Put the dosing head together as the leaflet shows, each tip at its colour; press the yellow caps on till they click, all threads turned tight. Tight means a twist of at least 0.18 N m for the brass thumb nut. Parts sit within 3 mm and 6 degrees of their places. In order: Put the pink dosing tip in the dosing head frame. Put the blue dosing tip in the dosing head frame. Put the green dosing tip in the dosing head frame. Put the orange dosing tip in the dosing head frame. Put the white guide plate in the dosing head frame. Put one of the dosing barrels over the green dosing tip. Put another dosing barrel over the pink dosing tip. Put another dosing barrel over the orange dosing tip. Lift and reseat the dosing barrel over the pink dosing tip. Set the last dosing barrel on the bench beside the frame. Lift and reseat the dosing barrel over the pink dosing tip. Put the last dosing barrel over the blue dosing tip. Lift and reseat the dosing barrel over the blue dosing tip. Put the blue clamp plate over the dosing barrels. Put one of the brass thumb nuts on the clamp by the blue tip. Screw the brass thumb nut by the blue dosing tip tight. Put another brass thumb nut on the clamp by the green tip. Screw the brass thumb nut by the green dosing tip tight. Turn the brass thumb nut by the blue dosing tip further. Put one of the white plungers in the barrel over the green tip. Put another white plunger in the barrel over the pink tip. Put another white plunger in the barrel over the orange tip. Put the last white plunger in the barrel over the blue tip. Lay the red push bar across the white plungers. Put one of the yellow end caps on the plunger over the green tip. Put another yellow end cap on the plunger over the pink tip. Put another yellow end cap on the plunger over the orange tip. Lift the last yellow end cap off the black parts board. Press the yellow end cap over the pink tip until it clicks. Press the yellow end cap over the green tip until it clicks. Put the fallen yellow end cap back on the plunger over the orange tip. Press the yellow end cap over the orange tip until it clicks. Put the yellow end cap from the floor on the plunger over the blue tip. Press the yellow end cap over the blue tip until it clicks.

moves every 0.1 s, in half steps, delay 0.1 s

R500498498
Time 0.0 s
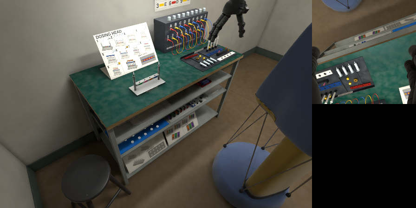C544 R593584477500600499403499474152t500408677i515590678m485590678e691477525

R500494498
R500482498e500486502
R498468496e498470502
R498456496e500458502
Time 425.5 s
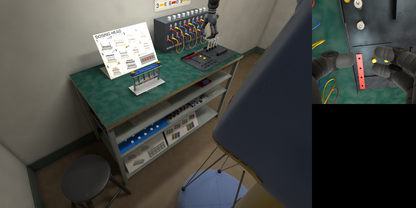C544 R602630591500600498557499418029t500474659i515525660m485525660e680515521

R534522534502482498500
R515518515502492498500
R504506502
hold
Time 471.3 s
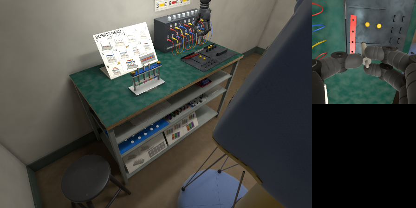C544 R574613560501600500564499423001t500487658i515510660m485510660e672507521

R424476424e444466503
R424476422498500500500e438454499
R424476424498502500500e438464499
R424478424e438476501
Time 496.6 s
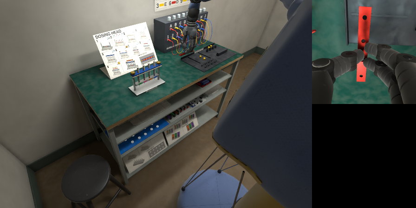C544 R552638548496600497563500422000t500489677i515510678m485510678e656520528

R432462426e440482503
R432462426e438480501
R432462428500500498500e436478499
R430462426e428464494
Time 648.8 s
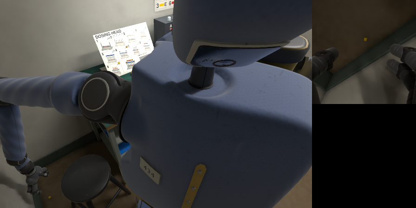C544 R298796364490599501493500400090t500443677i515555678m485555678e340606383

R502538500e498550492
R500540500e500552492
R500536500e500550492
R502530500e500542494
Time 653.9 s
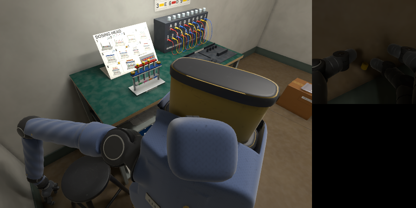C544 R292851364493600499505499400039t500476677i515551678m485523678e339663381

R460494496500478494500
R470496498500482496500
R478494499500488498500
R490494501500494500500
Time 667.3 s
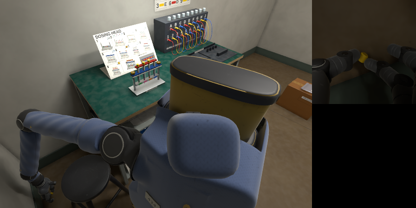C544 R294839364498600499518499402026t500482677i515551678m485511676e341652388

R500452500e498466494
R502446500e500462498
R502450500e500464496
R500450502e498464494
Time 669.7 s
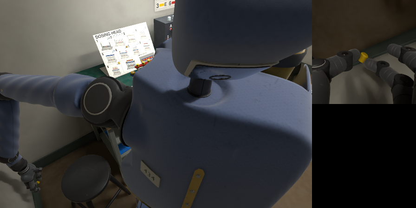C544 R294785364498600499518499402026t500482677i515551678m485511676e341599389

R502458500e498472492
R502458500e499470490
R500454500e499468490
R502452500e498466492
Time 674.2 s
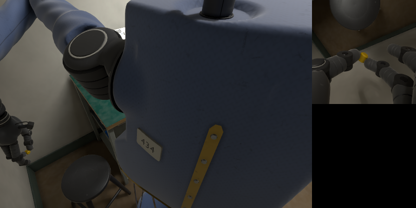C544 R367648339497600498518499402026t500482677i515551678m485511676e379530442

hold
hold
hold
hold
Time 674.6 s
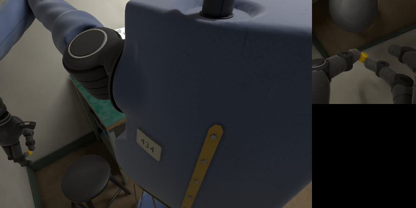C544 R368648339498600499518499402026t500482677i515551678m485511676e379530442

R504498498
R504498498
R504498498
hold
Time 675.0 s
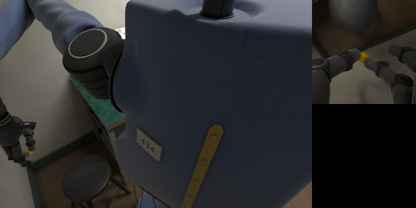C544 R368648339498600499518499402026t500482677i515551678m485511676e378530442

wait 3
R502498500
Re500488500
Re496478498
R502498498e494472496
Re494472496
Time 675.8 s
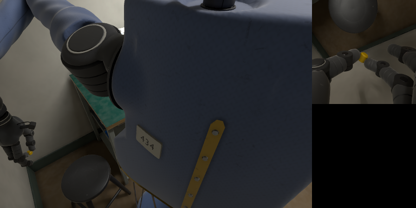C544 R368648339498600499517499402026t500482677i515551678m485511676e377527441

Re494470496
Re492466494
Re490466493
Re490464491
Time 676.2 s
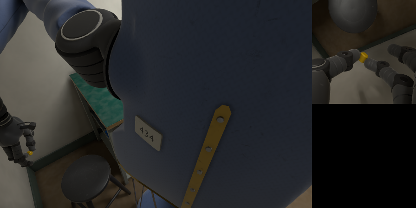C544 R368648339498600499517499402026t500482677i515551678m485511676e374520438

Re490466491
Re490468493
Re492470494
R502496500e494474496
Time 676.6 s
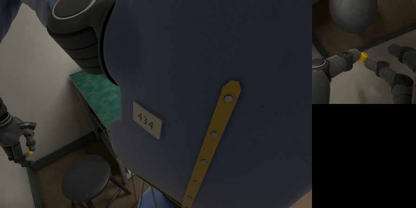C544 R368648339498600499517499402026t500482677i515551678m485511676e371513436

Re496482496
R504494500e498482498
Re502490502
hold
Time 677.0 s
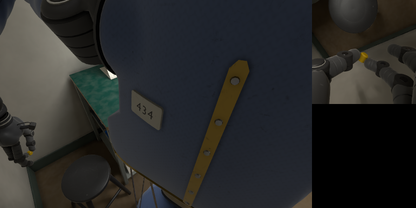C544 R368648339498600499518499402026t500482677i515551678m485511676e370510435

hold
R533482488
R561470477
R559472479
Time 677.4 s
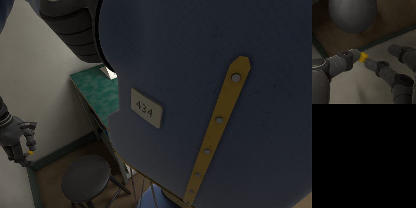C544 R373646337498600498517499402026t500482677i515551678m485511676e368510433

R543480486
R523488491
hold
hold
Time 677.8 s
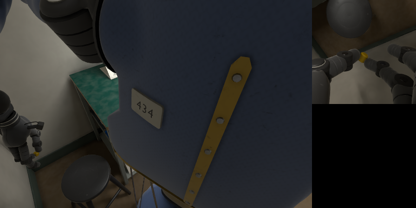C544 R380642334498600499517499402026t500482677i515551678m485511676e367510432

hold
hold
B497506498
B493516495
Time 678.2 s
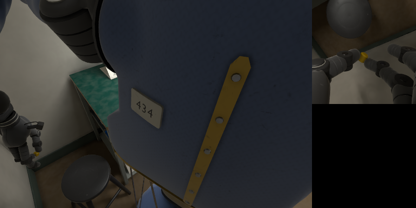C544 R380643334498600499517499401026t500482677i515551678m485511676e368510432

B488526491
B483536488
B479545485
B477551483
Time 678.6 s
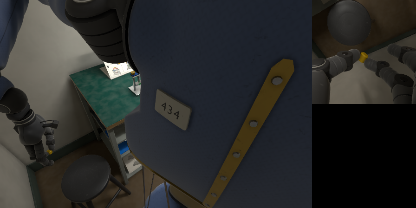C544 R398642337498600499514499401026t500482677i515551678m485511676e389510435

B475556482
B474558481
B474557481
B475554482
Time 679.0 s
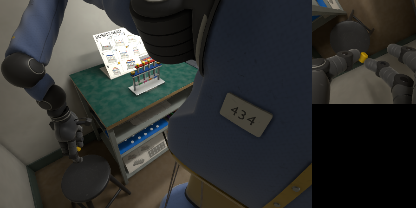C544 R427642340498600499508499400026t500482677i515551678m485511676e423511439

B478549484
B481543486
B484535488
B488525491
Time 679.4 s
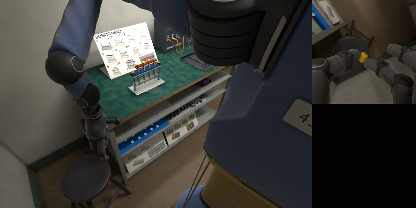C544 R449642342497600499504499400026t500482677i515551678m485511676e449510441

B493514495
B498504497
B498501491
B496501480
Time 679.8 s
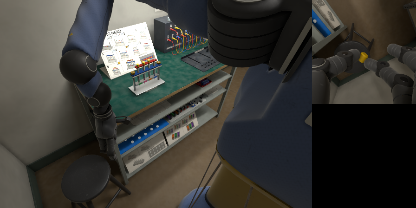C544 R453643344498600499501499400026t500482677i515551678m485511676e457510443

B493501469
B491502459
B489503449
B487503441
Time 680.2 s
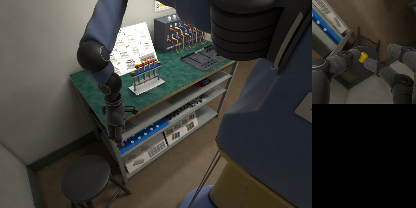C544 R463642364498600499489499401026t500482677i515551678m485511676e478510461

B485503434
B484504428
B484505425
B483505425
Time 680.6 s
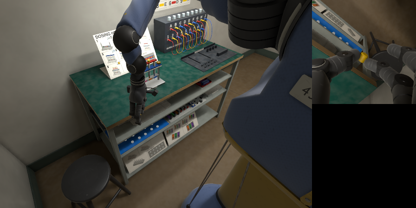C544 R484643395498600500468499405026t500482677i515551678m485511676e520510487

B483504424
B483504424
B484505428
B485504434
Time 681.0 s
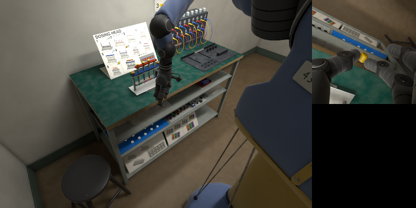C544 R514642422497600500447499415026t500482677i515551678m485511676e570510503

B487503439
B488503448
B490503457
B493502467
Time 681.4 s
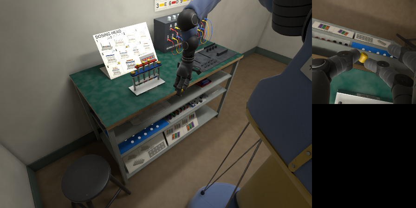C544 R539642437497600501434499425026t500482677i515551678m485511676e607510508

B495501478
B497501489
B500500494
B503498489
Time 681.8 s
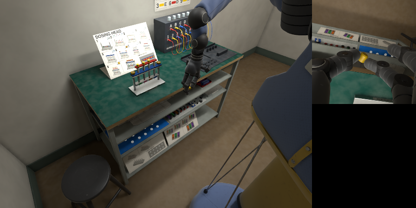C544 R546642441497600501431499428026t500482677i515551678m485511676e618510508

B505496478
B507495467
B508493457
B510492448
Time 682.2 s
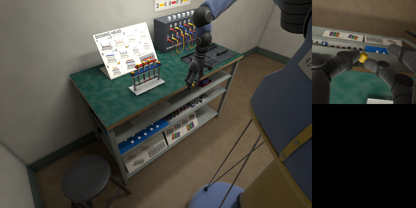C544 R556642449498600501424499435026t500482677i515551678m485511676e634511510

B512491440
B512490433
B513488429
B514488426
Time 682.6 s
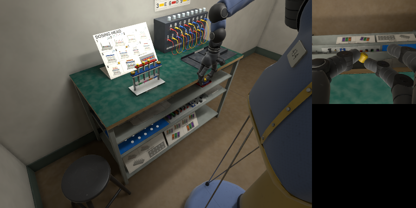C544 R579642464498600502413499451026t500482677i515551678m485511676e667510508

B514488422
B514488423
B514488425
B513488427
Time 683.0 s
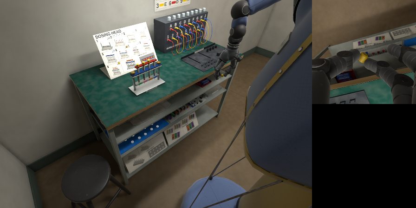C544 R610642475498600502404499474026t500482677i515551678m485511676e706510496

B512489432
B512490438
B510491446
B508493454
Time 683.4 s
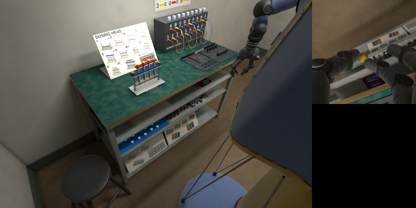C544 R636642478499600502400499493026t500482677i515551678m485511676e735510481

B507495463
B505496474
B503497484
hold
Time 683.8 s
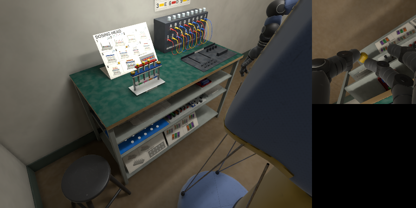C544 R648642478499600502400499501026t500482677i515551678m485511676e746510472

hold
hold
hold
hold
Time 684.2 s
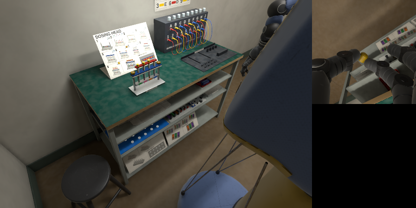C544 R648642478499600502400499501026t500482677i515551678m485511676e746510472

R486486507496502504500
R469474518492502508500
R452462529487504511500
R438454537483506517500
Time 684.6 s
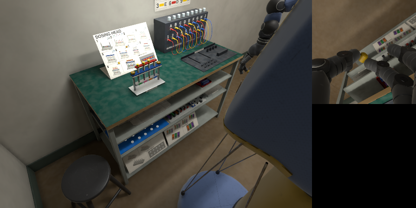C544 R642637482494600496400494504026t500482677i515551678m485511676e746511473

R430450538479506519500
R424446538479506519500e489516517
R420448536479506519500e487518523
R418452532479504521500e483518525
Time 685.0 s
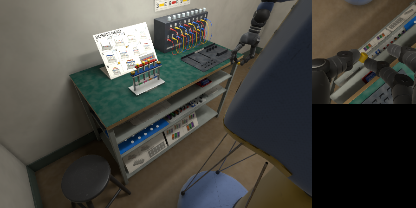C544 R625626490479596482402481510026t500482677i515551678m485511676e743514477

R414454529479506521500
R412454525479506521500
R413458521479506519500
R411462517479506519500
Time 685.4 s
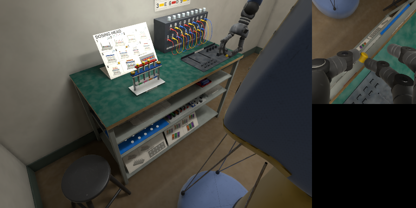C544 R605617496465588468407469518026t500482677i515551678m485511676e736518486

R407462513479506521500
R405466509479506521500
R405470507479508521500
R406472503479508521500
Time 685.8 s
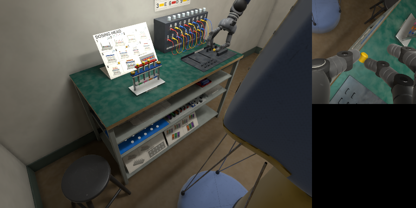C544 R584609499451575456413460528026t500482677i515551678m485511676e727522495

R404474497479506521500
R402478495479506521500
R404482491479508521500
R405486487479508521500
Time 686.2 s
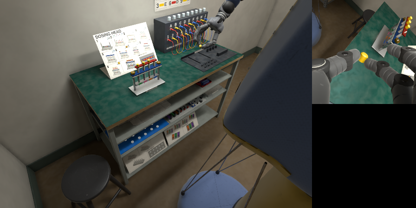C544 R562604498439559447421453539026t500482677i515551678m485511676e717526503

R403488485479508521500e456518530
R401490481479508521500
R401492477481508523500
R405498473479508521500
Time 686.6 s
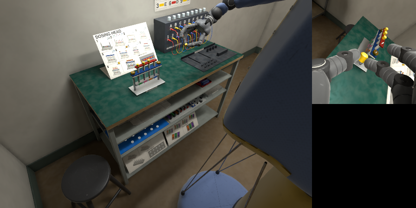C544 R539601495429540442430449550026t500482677i515551678m485511676e705532511

R405498473479510521500
R403500471479510521500
R404502467479508521500
R404504465479508521500e427562522
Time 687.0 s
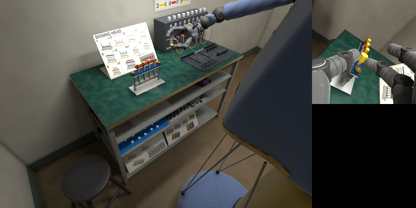C544 R517601489422519440440448561026t500482677i515551678m485511676e690543517

R414506465481508519500
R426506466483508517500
R442504471485508513500
R459504480489506509500
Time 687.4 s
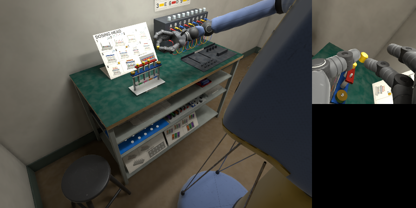C544 R500601483418501442449450570026t500482677i515551678m485511676e676555520

R481502487
hold
hold
hold
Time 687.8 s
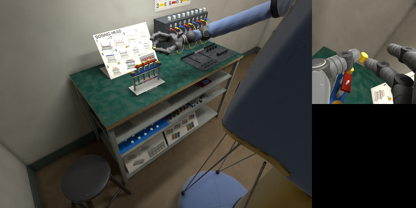C544 R498602482418498443451451572026t500482677i515551678m485511676e674558519

R498498498
hold
R500502498
R500510498
